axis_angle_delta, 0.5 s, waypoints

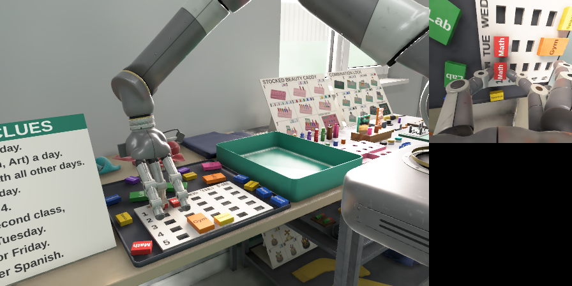R 547 309 46, -18 -2 -98, -98 8 17, 24, tips 0 -25 176, 30 111 167, 0 22 178, -30 111 167. Base. Camera -83 562 387, 79 -54 -29, -57 -82 -3

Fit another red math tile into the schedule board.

position: -0.1 0.1 -0.4; rotation: -0.66 -0.75 0.05 7.3; gripper: 2.7; thumb: 0.0 -0.2 0.0; index: 0.0 0.0 0.0; middle: 0.0 0.2 0.0; ring: 0.0 0.0 0.0
base: 0.0 0.0 0.0
